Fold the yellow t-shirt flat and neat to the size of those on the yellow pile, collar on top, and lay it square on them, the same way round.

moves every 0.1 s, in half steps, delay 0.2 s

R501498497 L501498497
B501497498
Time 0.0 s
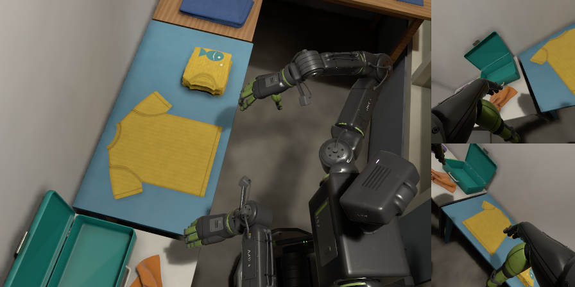C562 R553783431500600500400500497096t515488623i521606624m504606625r487607622l472604602e641764459 L513801336501600500600499503096t515512623i521394624m504394625r487393622l472396602e542750259

B505490494
B511480489
B516469483
B520460478
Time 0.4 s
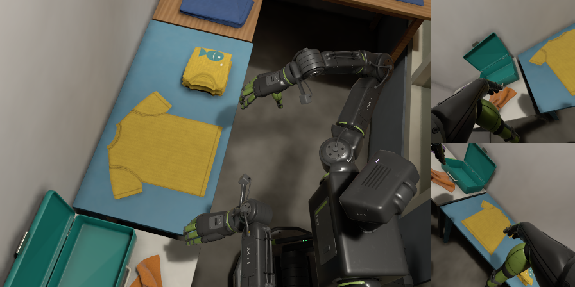C562 R553782433500600500400500498096t515488623i521606624m504606625r487607622l472604602e641764460 L512800339500600500600500502096t515512623i521394624m504394625r487393622l472396602e540750261

B523453474
B525448471
B527444469
B528443469
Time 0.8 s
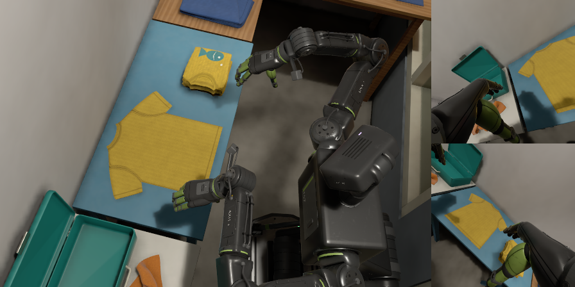C562 R550783457500600500400500505096t515488623i521606624m504606625r487607622l472604602e641764475 L503801365501600500600499495096t515512623i521394624m504394625r487393622l472396602e527750283

B527444469
B526447470
B524451473
B521457476
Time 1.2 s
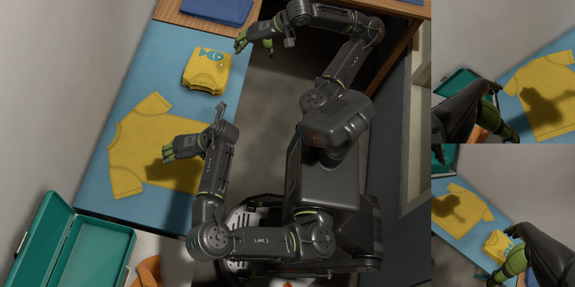C562 R550783492500600499401500516096t515488623i521606624m504606625r487607622l472604602e643764502 L493801405501600499599499484096t515512623i521394624m504394625r487393622l472396602e507750324

B517466481
B512475486
B507485492
L503498493
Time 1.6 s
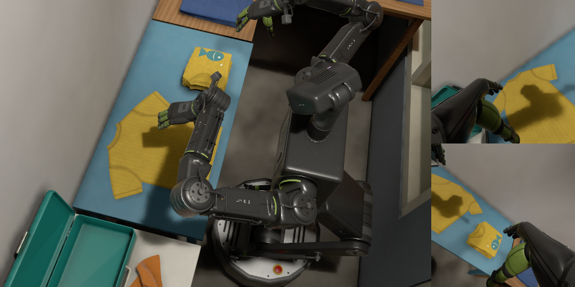C562 R552783510500600499402500521096t515488623i521606624m504606625r487607622l472604602e644764514 L490801427501600499598499479096t515512623i521394624m504394625r487393622l472396602e500750342

hold
hold
hold
hold
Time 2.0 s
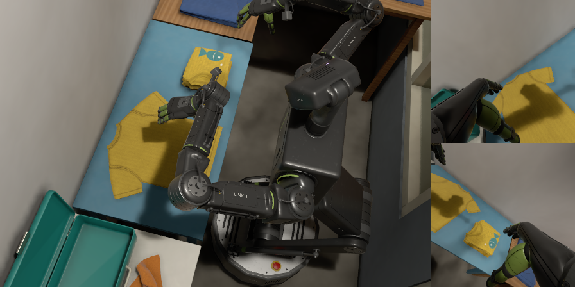C562 R552782511500600500402500522096t515488623i521606624m504606625r487607622l472604602e645763517 L490801429501600500598499478096t515512623i521394624m504394625r487393622l472396602e499750348

hold
hold
hold
hold
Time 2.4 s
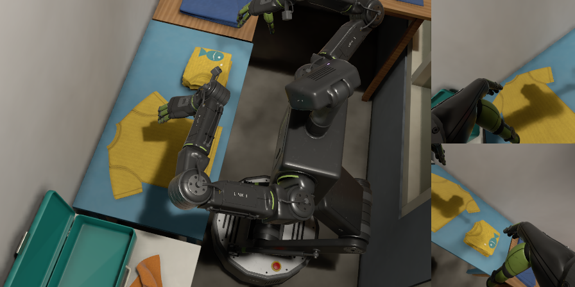C562 R552783512500600499402500522096t515488623i521606624m504606625r487607622l472604602e645764517 L490801430501600499598499478096t515512623i521394624m504394625r487393622l472396602e499750349

hold
R487508494500496500500t500508501i500493501m500492500r500492500l500494503 L494500494500502500500t500492501i500507501m500508500r500508500l500506503
R475516490500494500500t500512501i500488501m500488500r500488500l500491505 L489502490500506500500t500489501i500512501m500512500r500512500l500509505
R467522486500492500500t500513501i500486501m500488500r500488500 L485504488500506500500t500487501i500514501m500512500r500512500
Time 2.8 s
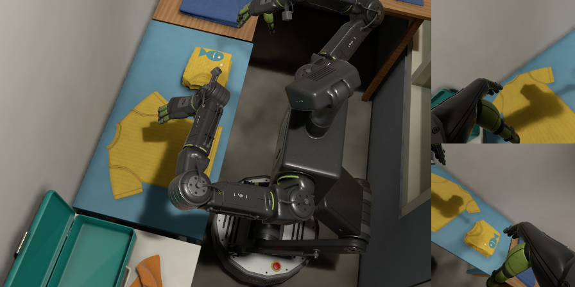C562 R552783512500600499402500522096t515488623i521605624m504606625r487606622l472604602e645764517 L490801429501600500597499478096t515512623i521395624m504394625r487393622l472396602e499750348

R463524483500490500500t500512500i500489500m500488500r500488500l501494503 L483504485500506500500t500488500i500511500m500512500r500512500l501506503
R459528481500490500500t500512500i500489500m500488500r500488500l501491503 L480504484500508500500t500488500i500511500m500512500r500512500l501509503
R456530481500490500500t500512500i500490500m500488500r500488500l501490502 L480504484500510500500t500488500i500510500m500512500r500512500l501510502
R453532478501488502500t500512500i500489500m500488500r500488500l500487501 L479504482500510500500t500488500i500511500m500512500r500512500l500512501
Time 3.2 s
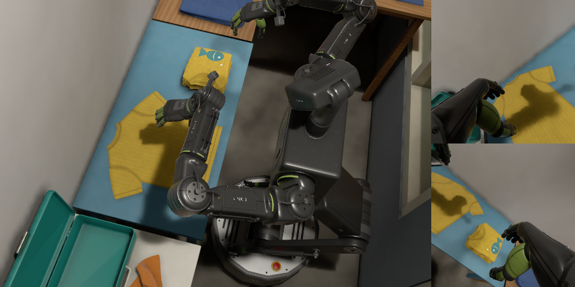C562 R545788509500600499401501515069t515505624i521588626m504590625r488590622l472594607e640764521 L487802427501600499596499473070t515495624i521412626m504410625r488410622l472406607e498752345

R452534477501486502500t500511500i500488500m500488500r500488500 L479506482500510500500t500489500i500512500m500512500r500512500l499507499
R451536472501486502500t500509500i500489500m500489500r500489500l499496498 L475508480501512502500t500491500i500511500m500511500r500511500
R450536470500486500500t500507500i500494500m500495500r500495500l499493499 L475508480503512501500t500493500i500506500m500505500r500505500l499507499
R449538466500484500500t500503500i500497500m500497500r500497500l500496500 L474510479500512500500t500497500i500503500m500503500r500503500l500504500
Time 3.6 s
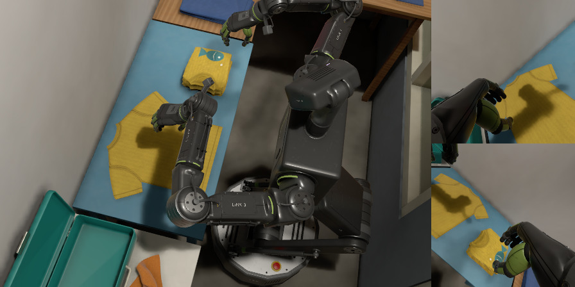C562 R535796504500600499400500506040t515519625i521574626m504574625r488574622l473578610e630767528 L482803424501600499594499466040t515481625i521426626m504426625r488426622l473421610e498755339

R451538465500482500500t500499500i500498500l500495500 L474510479500512500500t500501500i500502500l500506500
R455538460500482500500t500505499i500496499m500497499 L473512477500514500500t500495499i500504499m500503499
R459538455501482502500t500502500i500500499m500499500l500498500 L473512477500514500500t500499500i500501500m500501500
R467538450503482501500i500501500 L472514475501514502500t500498500i500499500
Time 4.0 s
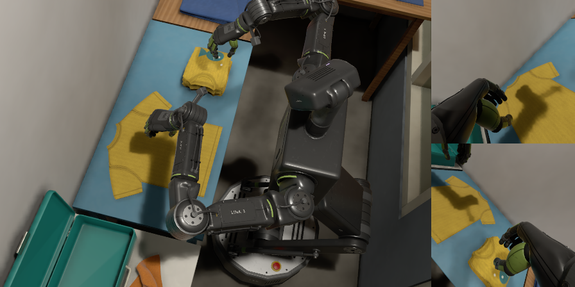C562 R524805497501600499400501493031t515523625i521569626m504570625r488570622l472573609e613778535 L476806420501600499590499457032t515478625i521431626m504431625r488430622l472427609e498759332

R474536445502480499500 L472514475501516502500
R479534442500476500500e445544495 L472516475500516500500
R481532438500474500500e450536492 L472516475500516500500e507516474
R484530434500472500500e445540488 L472518475502516499500e508516471
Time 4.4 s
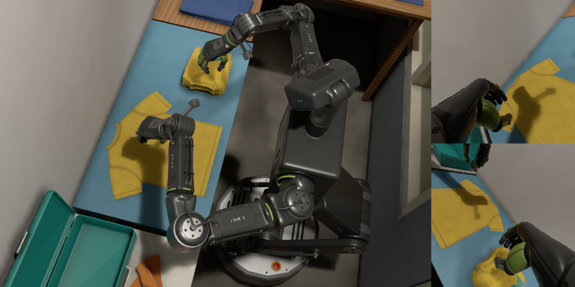C562 R516814485501600500403501475029t515525624i521569625m504569625r488569622l472572609e593795536 L469810414500600499584500445029t515475624i521431625m504431625r488430622l472429609e498765324

R483530433500470500500 L472518475503516501500
R482532431500470500500 L474520474501516502500
R481528429498472501500 L474520474500516500500
R481526426498472501500 L475520476500516500500
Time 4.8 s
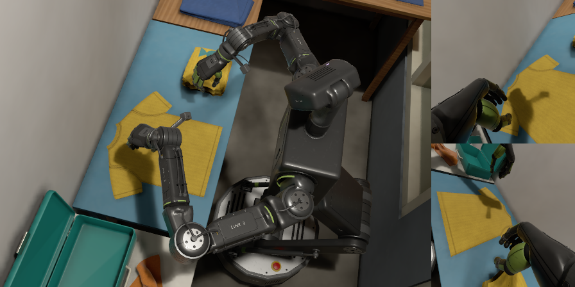C562 R513820472501600500410501457029t515525624i521569625m504569625r488569622l472572609e584802534 L463814410500600500577500437029t515475624i521431625m504431625r488430622l472429609e499768320

R482526424500470500500 L476520477501516502500
R482526424501470502500 L476520477501516502500
R483524425501472502500 L476522477500516500500
R484524427498472501500 L477524479500516500500
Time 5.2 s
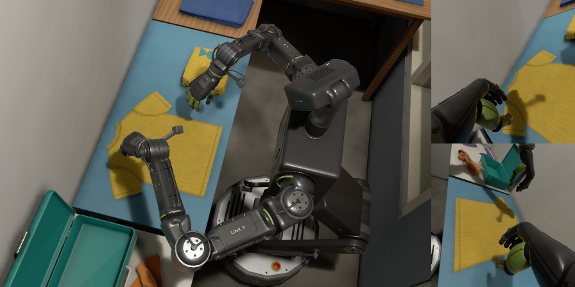C562 R509826456501600500421501438029t515525624i521569625m504569625r488569622l472572609e569811527 L458819405500600500569500427029t515475624i521431625m504431625r488430622l472429609e501773315

R484522427498472501500 L478524481500516500500
R487522428500474500500 L480524480500516500500
R488522429500476500500 L481524481501516502500
R492520429498478501500 L483526480500514500500
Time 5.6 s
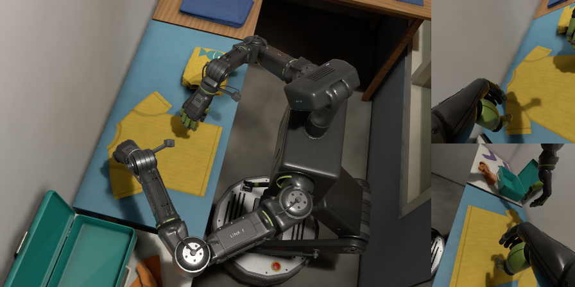C562 R505832438500600501438501422029t515525624i521569625m504569625r488569622l472572609e554818516 L452825400500600500558500419029t515475624i521431625m504431625r488430622l472429609e501778313

R497518428498480501500 L482526483500514500500
R500518431500482500500 L483526485500514500500
R504518433500482500500 L486526485500512500500
R506516436498484501500 L487524487501512502500
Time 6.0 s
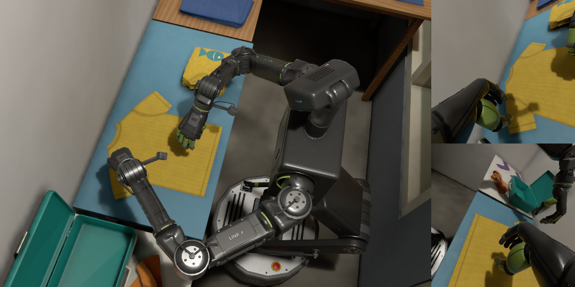C562 R503837425500600500450501414029t515525624i521569625m504569625r488569622l472572609e547821508 L448831396500600500550500413029t515475624i521431625m504431625r488430622l472429609e501781312

R508514438498484501500 L487524487501512502500
R511514440498484501500 L488522489500510500500
R511512443500486500500 L491522489498510501500e495508508
R511510447500486500500 L492522491498510501500
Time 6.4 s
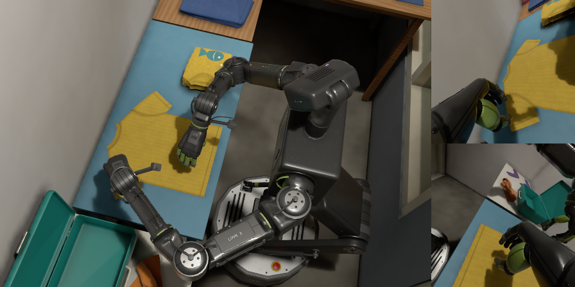C562 R504840411500600500461500408029t515525624i521569625m504569625r488569622l472572609e540823498 L444837393500600501542501409029t515475624i521431625m504431625r488430622l472429609e501785313

R511510450498488501500 L493518493500510500500
R511510455498488501500 L493516493500508500500
R510508460500490500500 L493516493500506500500
R508506464500492500500 L496514493500506500500
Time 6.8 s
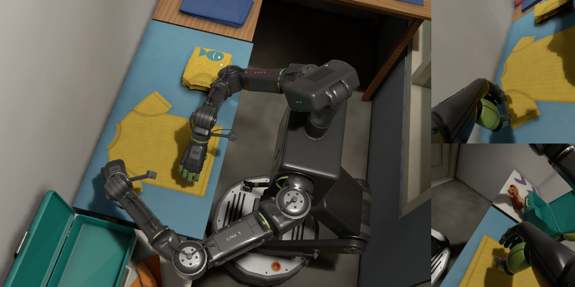C562 R506843399500600500471500404029t515525624i521569625m504569625r488569622l472572609e536825489 L442842391500600500535500406029t515475624i521431625m504431625r488430622l472429609e501788314

R507504470498492501500 L497510495500506500500
R506502484 L499504498
R505500497
R503498501 L502498503
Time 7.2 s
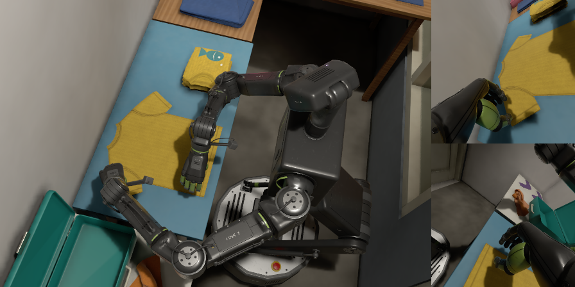C562 R508845392500600500477500403029t515525624i521569625m504569625r488569622l472572609e533826482 L441845389501600500531500405029t515475624i521431625m504431625r488430622l472429609e500790315

hold
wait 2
R504496502 L503496501
L504494502
hold
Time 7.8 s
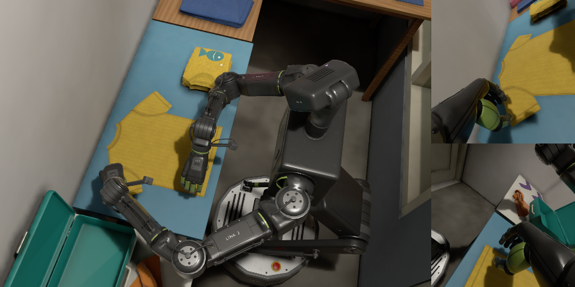C562 R508845391500600500477500403029t515525624i521569625m504569625r488569622l472572609e533826482 L441845389500600500531500405029t515475624i521431625m504431625r488430622l472429609e500790315

hold
L503498501
hold
R504500502 L503500501
R504504502 L504504502
R504510502 L504510502
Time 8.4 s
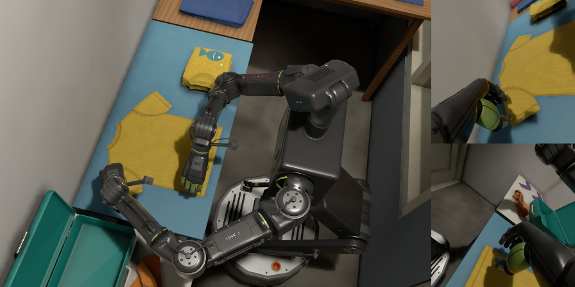C562 R508845391500600500477500403029t515525624i521569625m504569625r488569622l472572609e533826482 L441845389500600500531500405029t515475624i521431625m504431625r488430622l472429609e500790315

R506514501 L506514501
R506516501 L506516501
R504516500 L506518501
R504518500500500500500 L506522501
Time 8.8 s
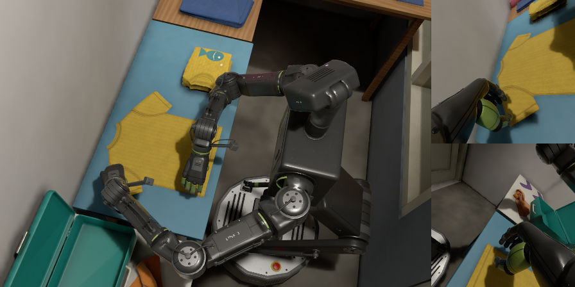C562 R509847392500600500477500403029t515525624i521569625m504569625r488569622l472572609e534827482 L441847389500600500531500405029t515475624i521431625m504431625r488430622l472429609e501791315

R506520501 L504522502
R506520501 L504518502
R506518501 L506518501
R506514501 L506516501
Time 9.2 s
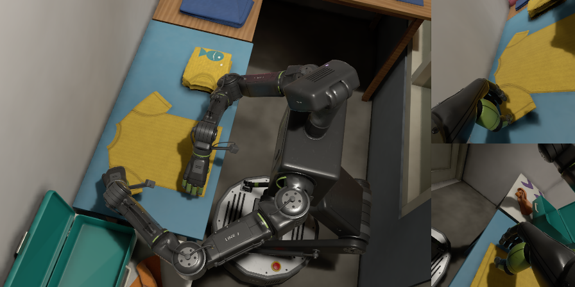C562 R509851391500600500477500403029t515525624i521569625m504569625r488569622l472572609e536829483 L442852389500600500531500405029t515475624i521431625m504431625r488430622l472429609e501794315

R506510501 L504512502
R503506501 L502506503
hold
L503498501
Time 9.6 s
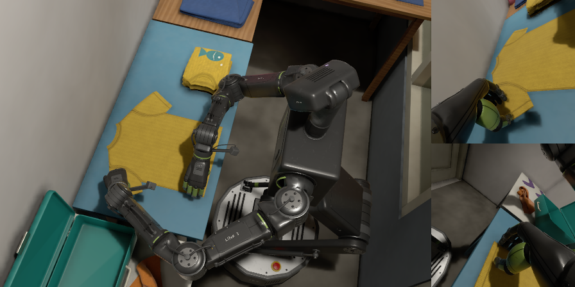C562 R510855391500600500477500403029t515525624i521569625m504569625r488569622l472572609e537831483 L442856389500600500531500405029t515475624i521431625m504431625r488430622l472429609e501796315

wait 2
R503500501 L503498501
R504502502 L503502501
R504504502 L503504501e500494500
R501506502 L503504501e500494500
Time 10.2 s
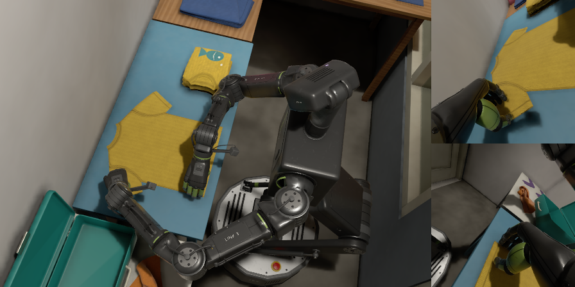C562 R510856391500600500477500403029t515525624i521569625m504569625r488569622l472572609e538831483 L443857389500600500531500405029t515475624i521431625m504431625r488430622l472429609e501796315

R501508502 L502504499e498504504
R501506502 L502506499
R503504501 L503504501
R503504501 L503502501
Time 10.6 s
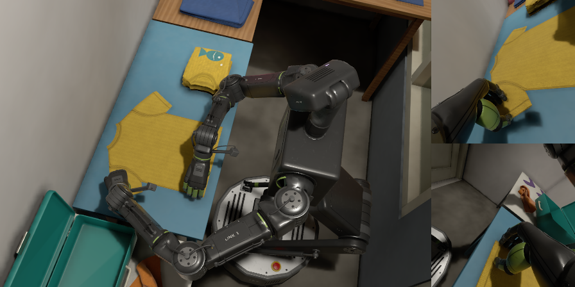C562 R510857391500600500477500403029t515525624i521569625m504569625r488569622l472572609e538832483 L443858389500600500531500405029t515475624i521431625m504431625r488430622l472429609e501796315

hold
hold
hold
R501500502 L501500502
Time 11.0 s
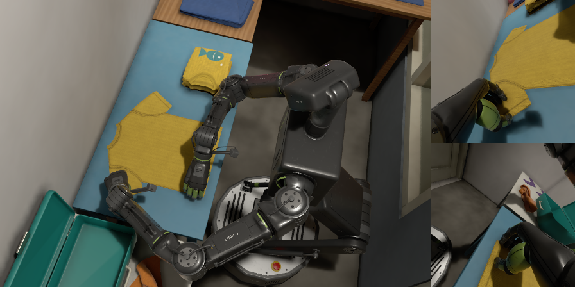C562 R510858391500600500477500403029t515525624i521569625m504569625r488569622l472572609e539832483 L443859389500600500531500405029t515475624i521431625m504431625r488430622l472429609e501796315

L502502503
R502504503t500499500 L502502503
R502506503 L502504503
L501504502
R502508503 L501502502
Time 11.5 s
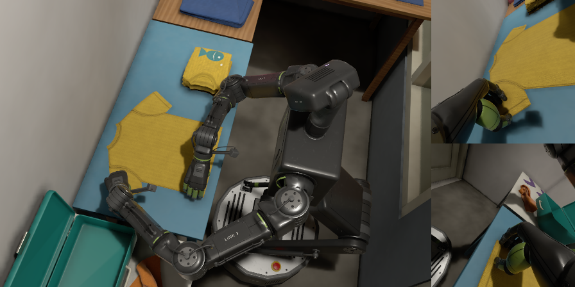C562 R510858391500600500477500403029t515525624i521569625m504569625r488569622l472572609e539832483 L443860389500600500531500405029t515475624i521431625m504431625r488430622l472429609e501797315

hold
Lm500499500
Lt500501500
hold
Li500499500
Rt500504500i500495500m500495500r500495500l500495500 Lt500495500i500505500m500504500r500505500l500505500
R503504505498500501500 L501502502501500502500
R503502508496500500500t500504500i500494500m500495500r500495500l500495500 L500502504504500502500i500505500m500505500r500505500l500505500
R503502508t500504500i500494500m500495500r500495500l500495500 L500502504t500496500i500505500m500505500r500505500l500505500
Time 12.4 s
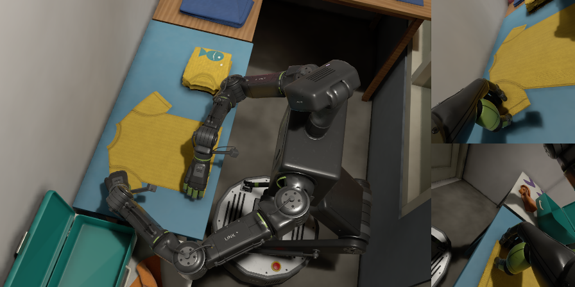C562 R510859391500600500477500403028t515525624i521568626m504568625r488568622l472570609e539832483 L443860389500600501531500405028t515475624i521432625m504432625r488431622l472430609e501797316

R504502507t500504500i500494500m500495500r500495500l500495500 L502502506t500496500i500505500m500505500r500505500l500505500
R504502507t499504500i500494500m500495500r500494500l500494500 L502502506t500496500i500506500m500505500r500505500l501505500
R504502507t500504500i500494500m500495500r500494500l500494500 L502502506t500496500i500506500m500505500r500505500l501506500
R503502508t500504500i500494500m500495500r500494500l500494500 L502502506t500496500i500506500m500505500r500505500l500505500
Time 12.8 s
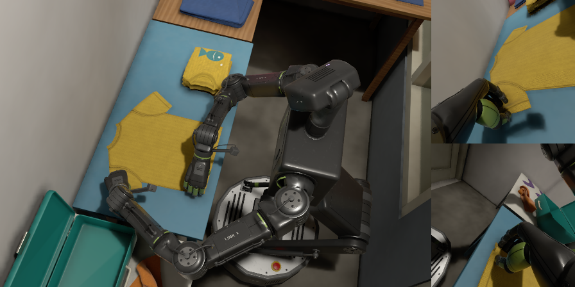C562 R510858393500600498477498403015t515530624i521560626m504561625r488561622l472563609e540833485 L442860391499600502531503405015t515469624i521439626m504439625r488439622l472437609e501798316

R503502508t500504500i500494500m500495500r500494500l501494500 L502502506t500496500i500506500m500505500r500505500l500505500
R504502507t499504500i500493499m500495500r500494500l501494500 L500502504t500495500i500506499m500505500r500505500l500505500
R504502507t499504500i500493498m500495500r500494500l500494500 L500502504t500495500i500507499m500505500r500506500l500505500
Rt499505500m500494499r500495499l500495500 L500502504t500494500i500506499m500505500r500506500l500506500
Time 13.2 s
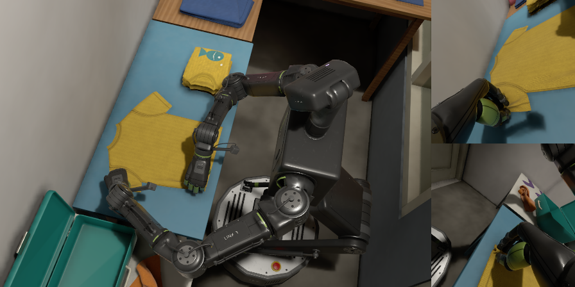C562 R510858394500600498477498403004t516535624i521554626m504555625r487554622l472556609e541833486 L442860392499600503531503405005t515465624i521445626m504445625r488445622l472444609e501798317

Rt500506500m500494500 Lt500496500m500506500r500505500
Rt501509497i499494498m500497498 Lt500491497i499505498m500502499
Rt502522491i498486494m501493496r500499500 Lt502476491i498512495m500506496
Rt504534484i497479491m501489494 Lt504464484i498518492m501509495
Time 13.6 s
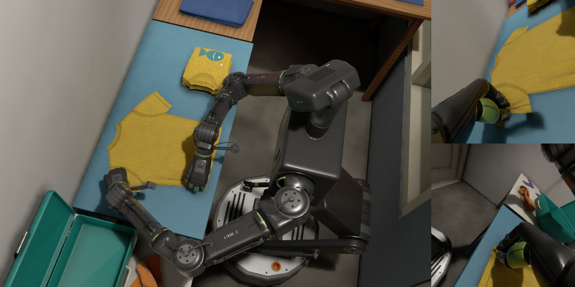C562 R511858394499600498477497403000t515536625i522551626m504551627r487548621l472549610e541833487 L442860393499600502531503405000t515464626i521449626m504449626r487452622l472450610e500798318

Rt505536482i497478489m501488494 Lt505461481i498520491m501510495
hold
hold
Rm502493496 Lt505462481
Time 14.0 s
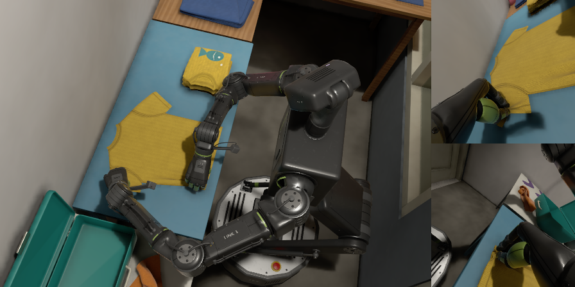C562 R511858394500600498477498403000t515537625i522550625m503548625r487547621l472549610e541833487 L442860393499600502531502405000t514463625i521450625m504451625r487453622l472451609e500798318

Li497520490
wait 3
R504498502 L503496501
R504494502498500501500 L504490502500502500500
R502492503 L503484505499504503500
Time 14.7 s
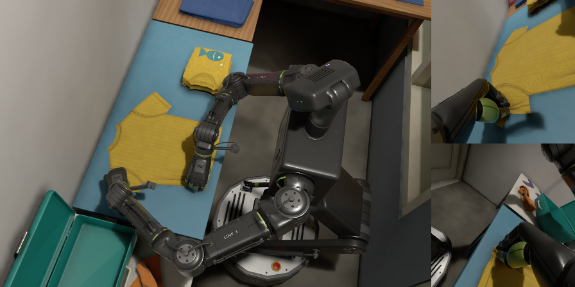C562 R511858395500600498477498403000t515538625i522551626m502547625r487547621l472549610e541833487 L442860393499600502531502405000t514461625i522450626m503450625r487453622l472451609e500798318

R504492502 L504480507498504504500
R504492502497500499500 L504480507497504502500
R502490503496500500500 L504480509497506502500
R503490505 L503478512497508502500
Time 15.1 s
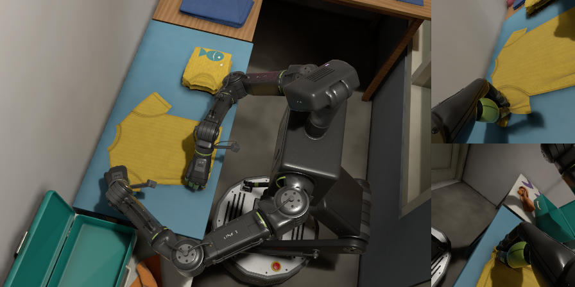C562 R511857395499600497477497403000t515538625i522551626m502547625r487547621l472549610e541833487 L442858393498600501528502404000t514460625i522449626m503450625r487453622l472451609e500797317

R503490505497500502500 L506476513497508502500
R503488505 L507474515497508502500
R504488507496500500500 L507474519495508503500
R504488509496500500500 L507474522495510503500
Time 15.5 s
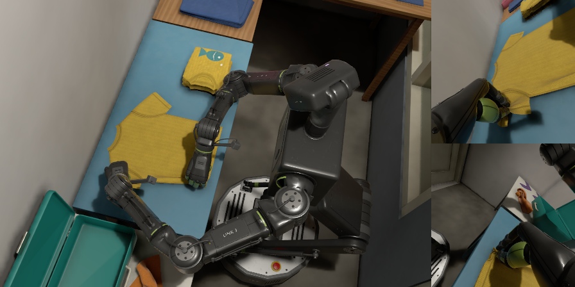C562 R511855396498600494477494403000t515539625i522551626m502547624r487547621l472549610e542833489 L442853395497600499523500403000t514460625i522449626m503450625r487453622l472451609e499795319

R504488509496500500500 L509474525495512503500e488480522
R504488509494500502500 L508474528493512504500
R505488511494500502500 L511476531493512504500
R506490513494500502500 L512476533493514504500
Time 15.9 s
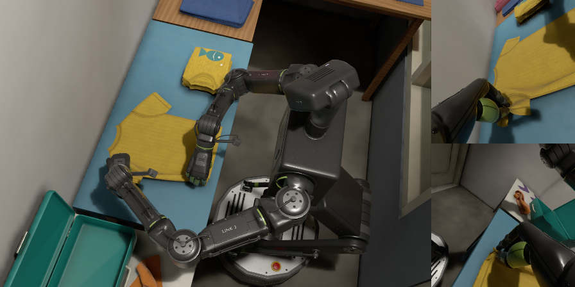C562 R511853397498600491477491403000t515539624i522551626m502547624r487547621l472549610e543832491 L443848400494600495515496401000t514460625i522449626m503450625r487453622l472451609e497791322

R504490514492500503500 L512478537492516505500
R504490514492500503500 L513482539492516505500
R504492514492500503500 L514484541492516505500
R506494513494500502500 L514486543492518505500
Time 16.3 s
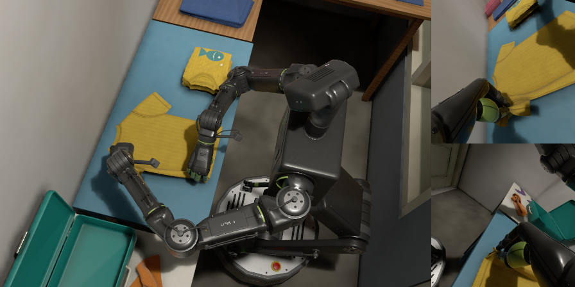C562 R512851399497599485477485404000t515539624i522551626m502547624r487547621l472549610e546833494 L445844407490599491504491400000t514460625i522449626m503450625r487453622l472451609e495788328

R507494515494500502500 L514490543492518505500
R505494516492500503500 L514494543490518507500
R504498514492500503500 L513496542492516505500
R503500508 L510498527495510503500
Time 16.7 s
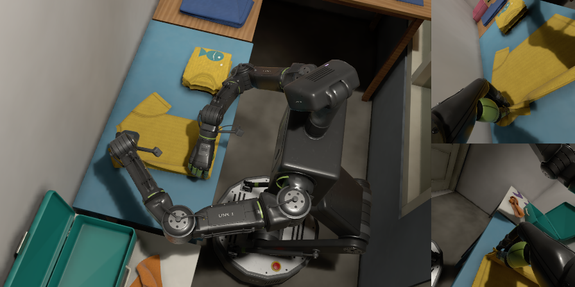C562 R513850402495598480478480405000t515539624i522551626m502547625r487547621l472549610e549833498 L447842416485598486492485402000t514460625i522449626m503450626r487453622l472451609e493786337

R502498503
hold
hold
hold
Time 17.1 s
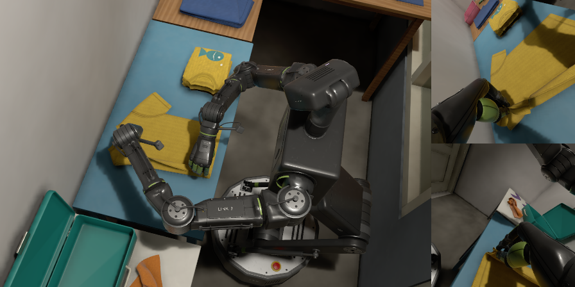C562 R513850404495597477478477405000t515539624i522551626m502547625r487547621l472549610e552834501 L448841421482597484486481403000t514460625i522449626m503450626r487453622l472451609e492786344

hold
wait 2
R503500505496500500500 L506502517497506502500e498494523
R505502511494500502500 L512504533493514504500e497492540
R507502515492500503500 L514508541492516505500
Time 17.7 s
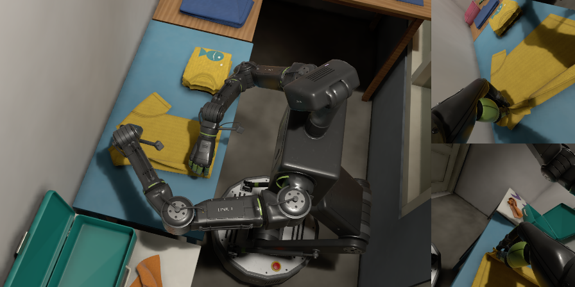C562 R513850404495597478478477405000t515539624i522551626m502547625r487547621l472549610e552834501 L448842421482597484486481403000t514460625i522449626m503450626r487453622l472451609e492786343

R506504513494500502500 L512512537492516505500
R504504509494500502500 L510512534492516505500
R504506509494500502500 L510516530493514504500
R504506509494500502500 L510518527493512504500
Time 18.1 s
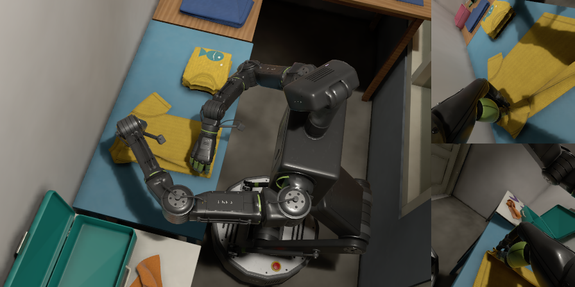C562 R514850406494596473478472407000t515539624i522551626m502547625r487547621l472549610e556835504 L450844429477595481476475406000t514460625i522449626m503450626r487453622l472451609e491785352

R503506508496500500500 L510518522493512504500
R503508505496500500500 L507518519495512503500
R503508505497500502500 L506518517495510503500
R503506505497500502500 L507518515495508503500
